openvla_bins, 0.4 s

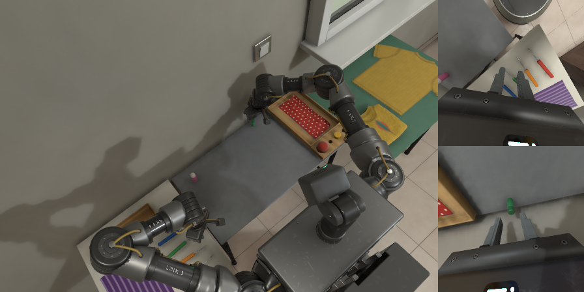R 162 -142 1483, -6 28 96, -78 58 -22, 38. L -61 319 1163, 12 50 86, -28 85 -45, 26. Base. Camera 2083, -12 -50 -86

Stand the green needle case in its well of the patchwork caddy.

130 143 151 128 128 128 88 128 128 128 128 128 128 60 128 128 128
